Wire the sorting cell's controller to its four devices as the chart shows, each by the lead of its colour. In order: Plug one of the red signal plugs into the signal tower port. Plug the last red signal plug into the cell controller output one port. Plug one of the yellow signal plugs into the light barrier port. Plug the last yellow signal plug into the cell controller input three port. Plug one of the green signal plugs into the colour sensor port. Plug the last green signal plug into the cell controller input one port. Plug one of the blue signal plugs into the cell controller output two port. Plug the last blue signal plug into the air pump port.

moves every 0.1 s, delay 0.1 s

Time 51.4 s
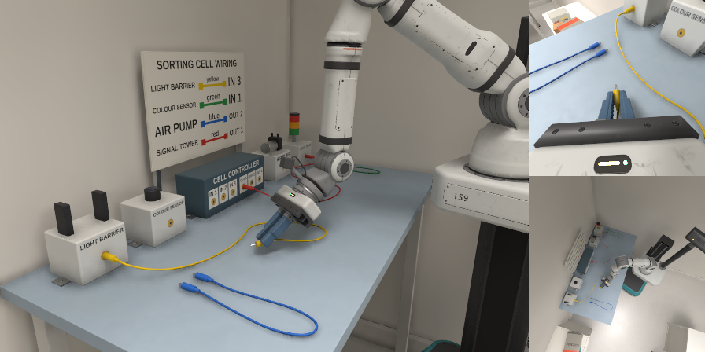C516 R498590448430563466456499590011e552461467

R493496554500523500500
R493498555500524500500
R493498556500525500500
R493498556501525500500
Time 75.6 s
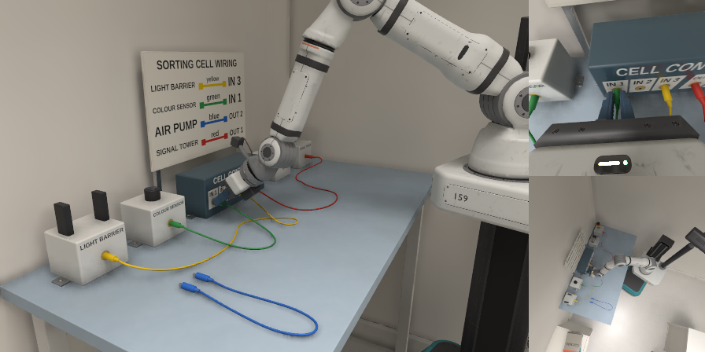C516 R469588500433564538549500587011e549467474

hold
R502499499500500500513
hold
hold
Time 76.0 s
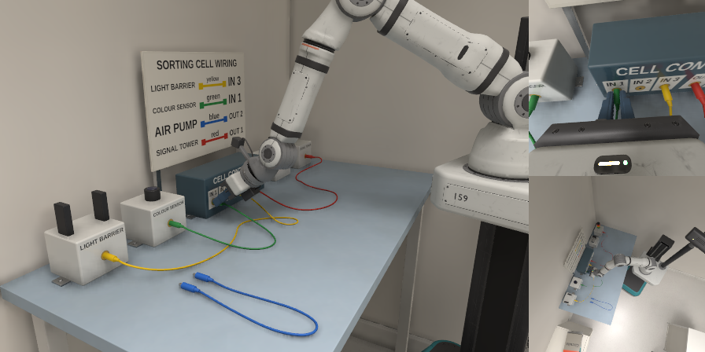C516 R469588500433564538550500587013e549467474

R501500500
R502496499
R505486497
R507481488500500500510
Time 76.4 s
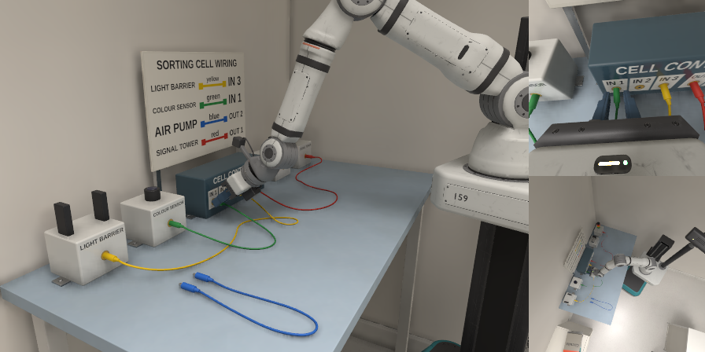C516 R470587500433564538550500587024e550466473

R507483475
R505490462
R503496453501500501500
R502499449
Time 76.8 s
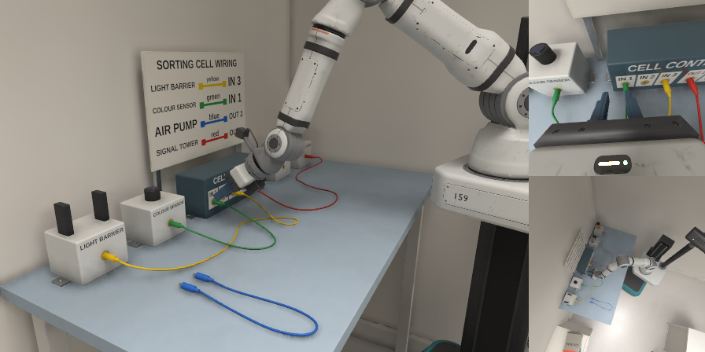C516 R472581490433564538550500587033e553460467

R502501448
R501501448500500501500
R501501448
R502501448501500501500
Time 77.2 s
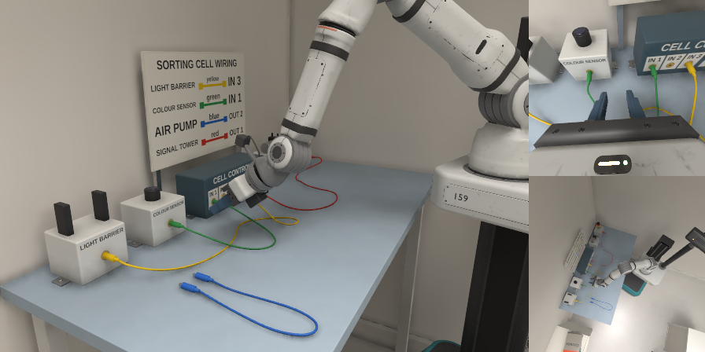C516 R473581468432562539550500587034e554461452

R502501448
R502501448
R502502448500500501500
R503504449
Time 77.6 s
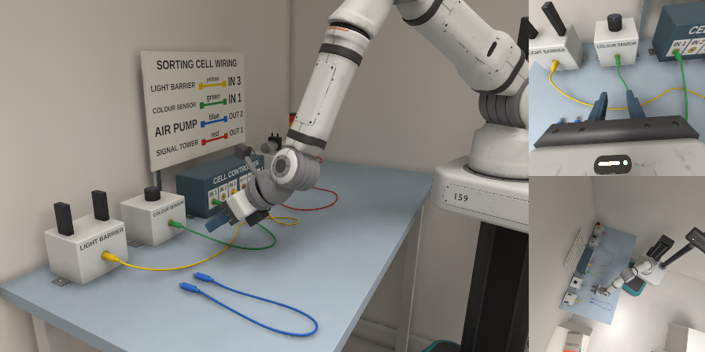C516 R474581445432561540550500587034e556464437

R503505449
R502504456
R502504468
R501503481
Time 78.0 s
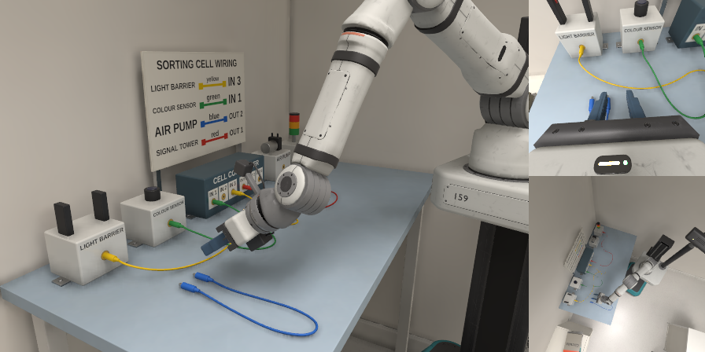C516 R475583424431561540550500587034e559469425

R501501492
hold
hold
hold
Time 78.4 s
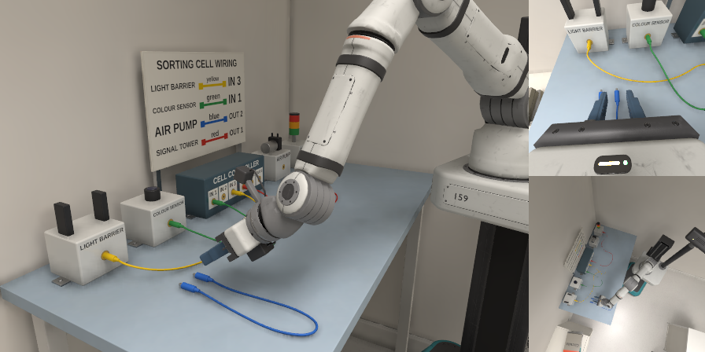C516 R475584419431561540550500587034e560471422

R495510503500499500500
R491519505
R489523505
R491521504
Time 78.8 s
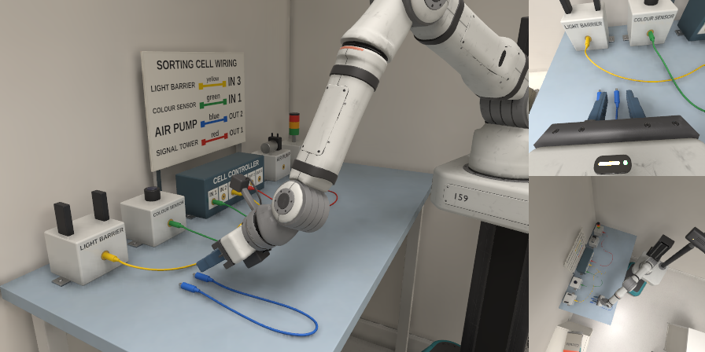C516 R473589420431561539549500587034e558474422

R494518504
R496514503
R498507501
hold
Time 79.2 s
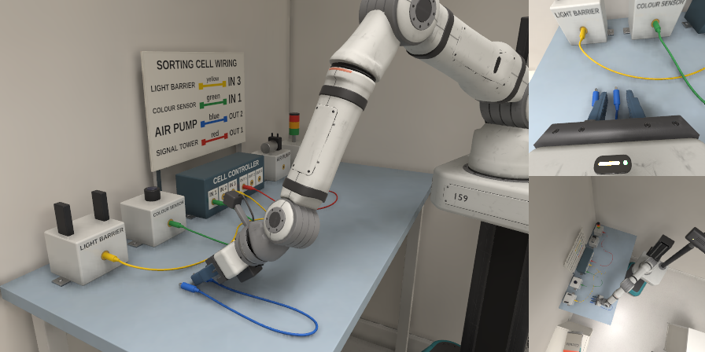C516 R470596422431561539549500587034e554481422

R500500500
R500500500500500500466
hold
hold
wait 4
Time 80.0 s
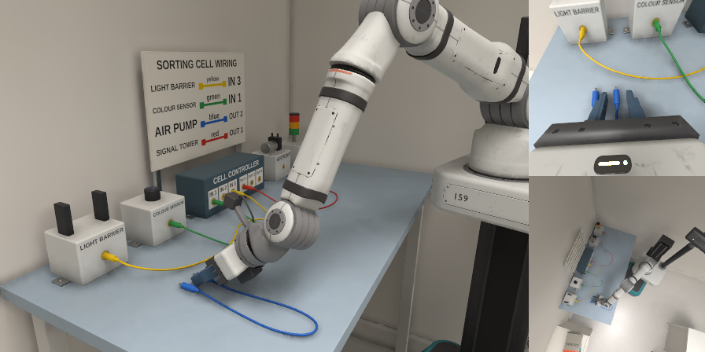C516 R470596421431561539549500587034e554481422

hold
hold
hold
hold
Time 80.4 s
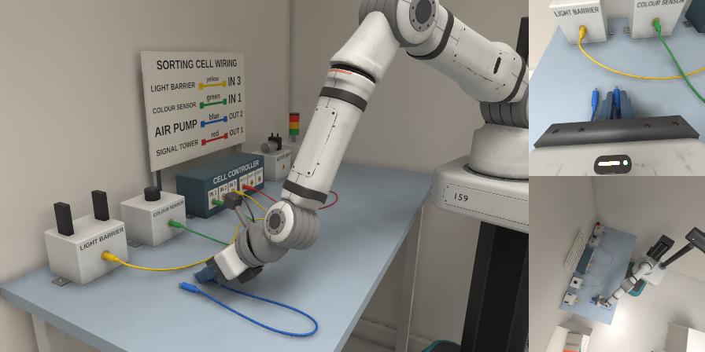C516 R470596421431561539549500587011e554481422

hold
R500489500
R501478503
R505470514
R508471527
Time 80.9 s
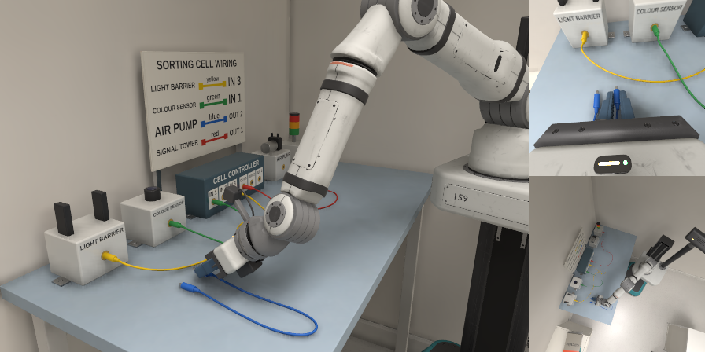C516 R470592422431561539549500587011e555478423

R511481540
R513492549
R514498553
R514498553
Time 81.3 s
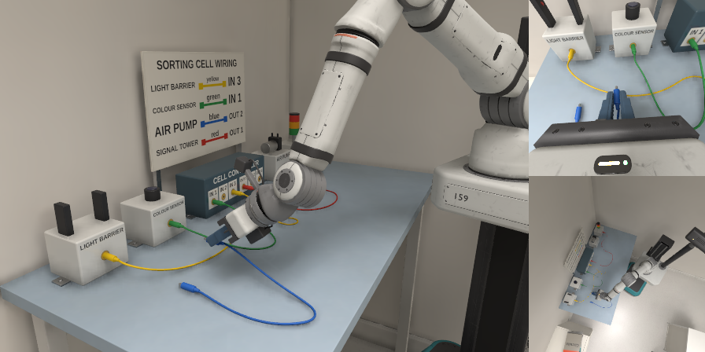C516 R475583437431561539549500587011e557467432

R515498553
R515499552
R514499552
R514498553
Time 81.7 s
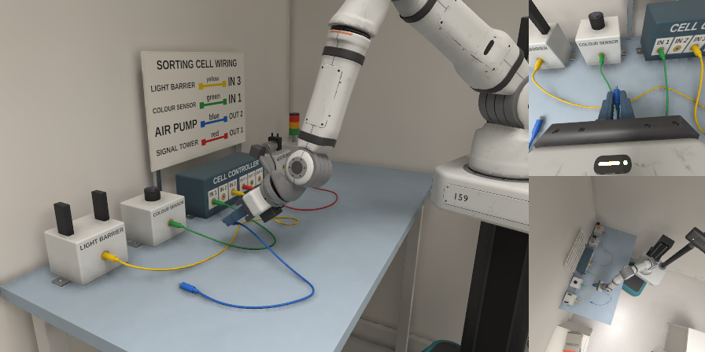C516 R481583460431561539549500587011e556461446

R515498553500501500500
R515498553
R514498552
R514498552
